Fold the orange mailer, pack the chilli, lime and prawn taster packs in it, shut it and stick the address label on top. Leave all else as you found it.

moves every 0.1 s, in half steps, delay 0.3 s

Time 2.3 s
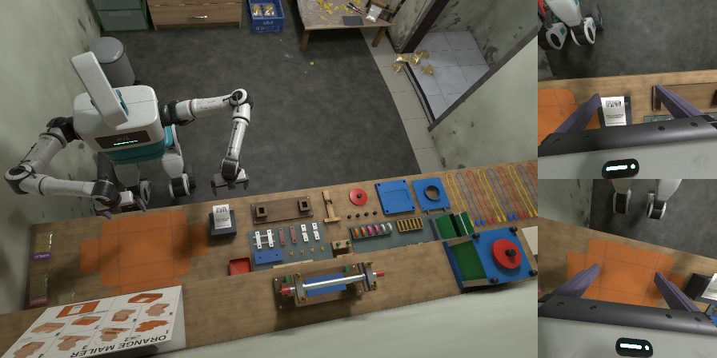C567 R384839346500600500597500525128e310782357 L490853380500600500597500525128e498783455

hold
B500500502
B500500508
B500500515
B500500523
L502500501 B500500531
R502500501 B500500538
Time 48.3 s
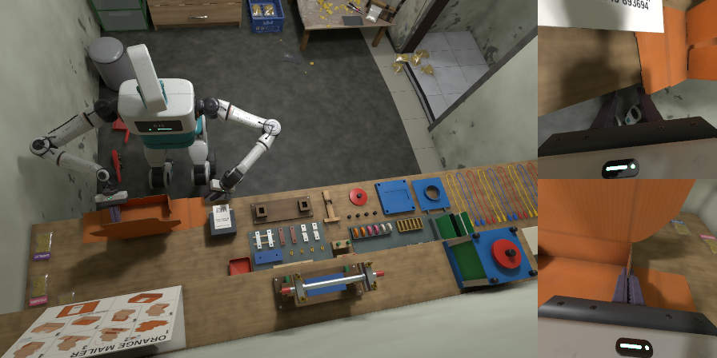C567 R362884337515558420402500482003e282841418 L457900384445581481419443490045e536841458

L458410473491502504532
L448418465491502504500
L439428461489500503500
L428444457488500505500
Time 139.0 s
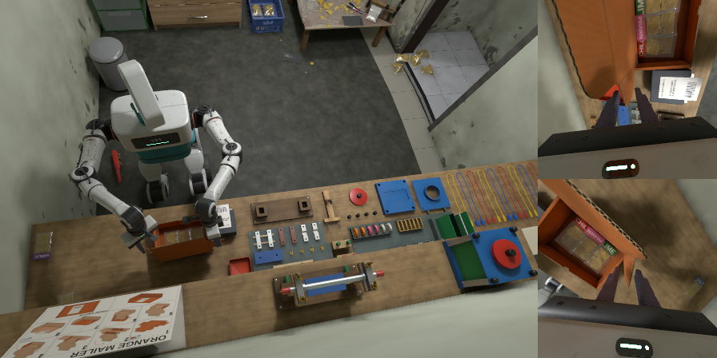C567 R408846311500598479432485429026e351804368 L480845320515596476474528592029e491806404

R497508519 L491502520499496502500
R494510520 L487506525496482507500
R492510516 L484508526496464512500
R492508511 L480508525495448518500
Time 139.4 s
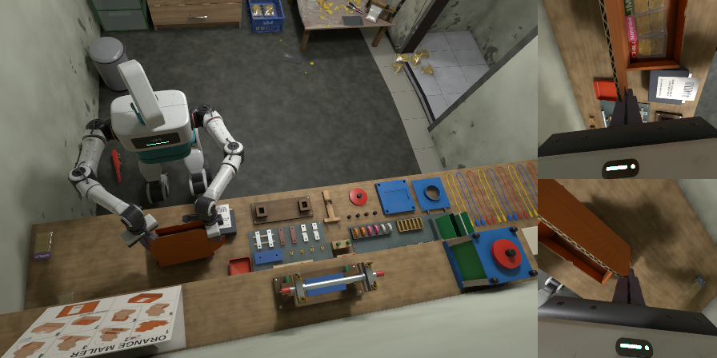C567 R408846313500598478431484429002e348804367 L479845323516596476473527592002e494806406

R494506508 L475508525493436521500
R494506503 L473508522492430523500
R495504502504502502500 L469506515493426526500
R498504504503512499500 L468506508493426526500
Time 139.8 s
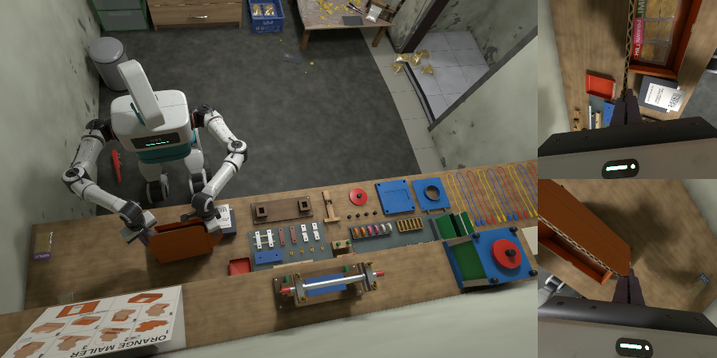C567 R406848316501598478431485429002e344804367 L477847328515596478449527582002e496806407

R502502505503526495500 L468506505492428523500
R507504508506546489500 L467504503493428521500
R512504511506560485500 L466504500493430521500
R515504510504562484500 L468502496491436520500
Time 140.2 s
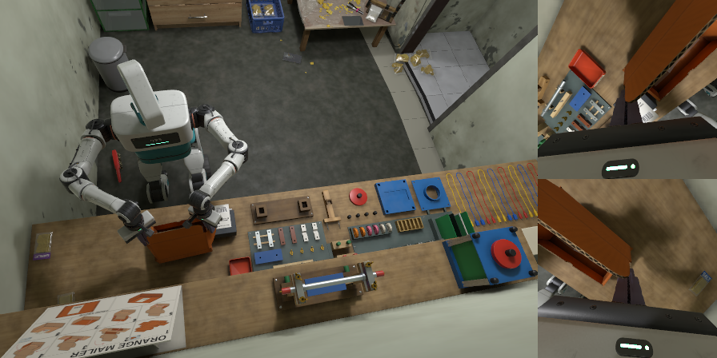C567 R405848317501598478428486432002e342805367 L471848332511598482410517540002e497806407

R511504508504556484500 L472504497492444516500
R506508510496542486500 L477506501485458510500e517498511
R500512513486528488500 L480512507478474504500e535500523
R492518519480512491500 L485516515473490499500e547506532
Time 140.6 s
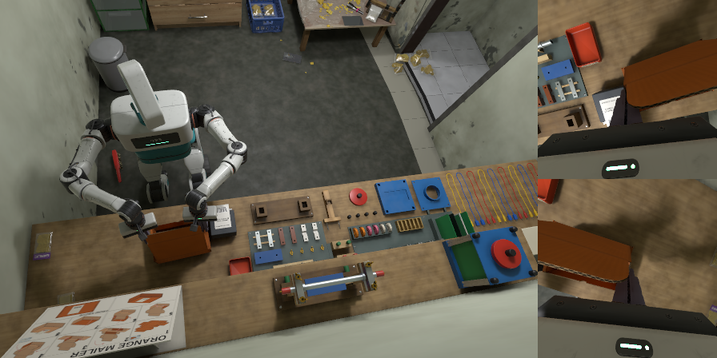C567 R407849319504598480406497466002e342805367 L464849332506598482401504488002e496807406

R488522518473500495500 L491520518470500493500
R485524519471494498500 L492524519469506490500
R483526518470490500500 L494526520470510488500
R486528518470490502500 L499530520469512486500
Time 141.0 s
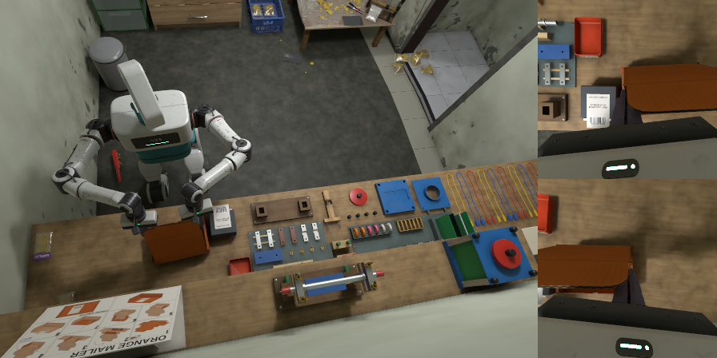C567 R408851321509594468401505487002e333806366 L460851334507595469406496467002e502807410

R489528517470492502500 L500530518472510485500
R494518511483496502500 L500518513482506491500
R498506504497498501500
R500502500 L500502500
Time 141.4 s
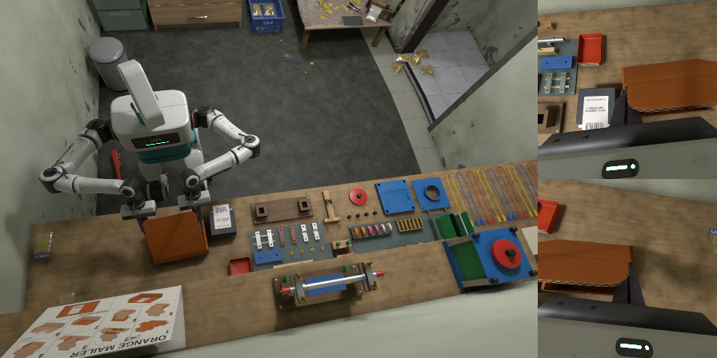C567 R404857326514581443402501478002e320808368 L458857339513582444403499475002e512811418

hold
hold
L500500500497500501519
hold
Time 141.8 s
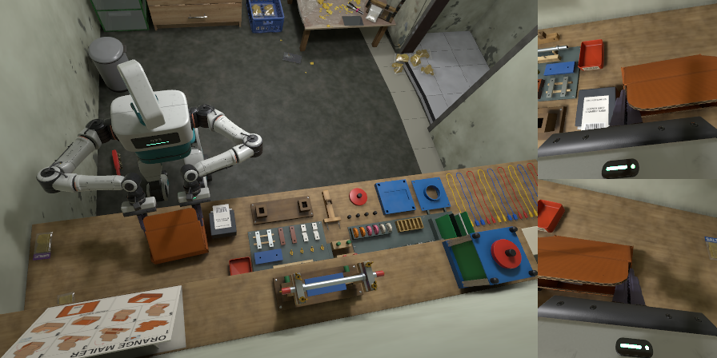C567 R404859327515578440403500477002e319809368 L458859340515579441403501477002e513811419

hold
hold
hold
hold
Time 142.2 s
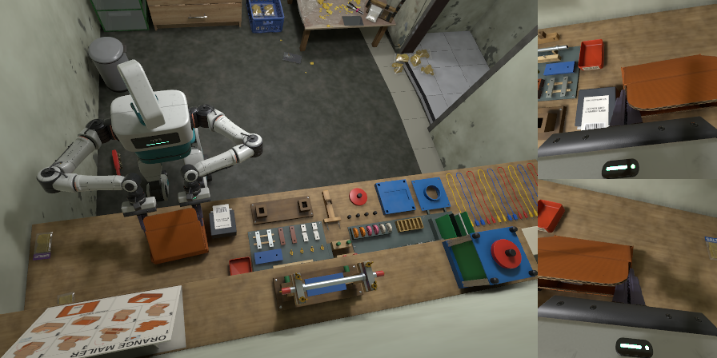C567 R404859327515578440403500477002e319809368 L458859340515579441403500477007e513812419

L499494506
L497466528500504500500
L498444542497512501500
L508456532490536502500
